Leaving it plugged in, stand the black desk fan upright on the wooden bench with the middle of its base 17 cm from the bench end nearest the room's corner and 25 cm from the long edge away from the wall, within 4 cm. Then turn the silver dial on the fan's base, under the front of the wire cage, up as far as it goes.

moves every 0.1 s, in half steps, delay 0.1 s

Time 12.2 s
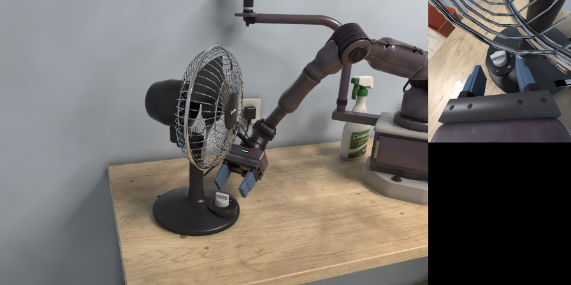C520 R509608460452552429417500556054e573525471

R479506469
R485504478
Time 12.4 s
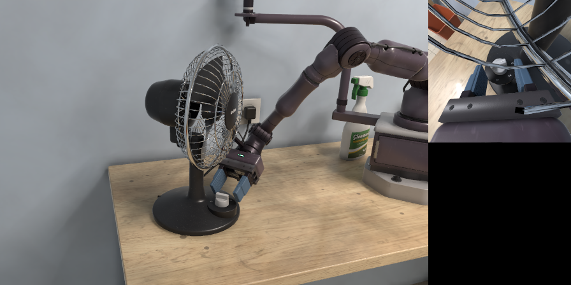C520 R506609457452551429417500556052e573526471

R491500488
hold
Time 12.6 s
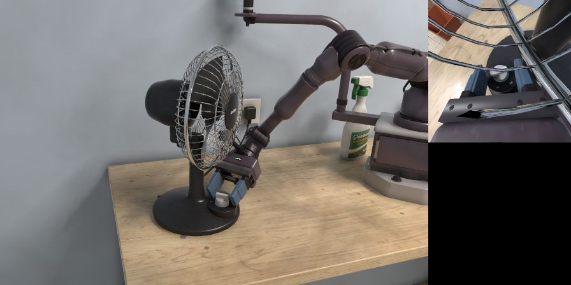C520 R505609455452551429417500556052e573527470

hold
R500500500500500500460
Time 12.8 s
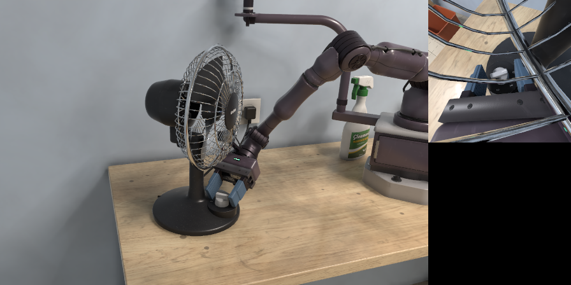C520 R505609454452551429417500556052e573527470

R500500500500500500460
R500500500500500500460
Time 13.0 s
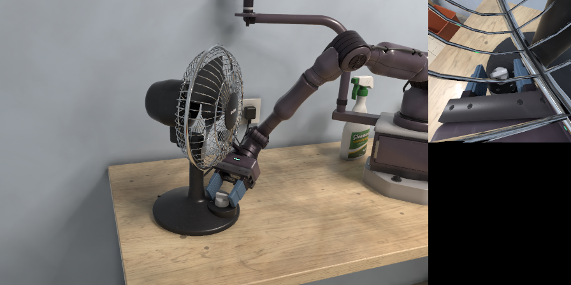C520 R505609454452551429417500556032e573527470

hold
R499500502500502500500
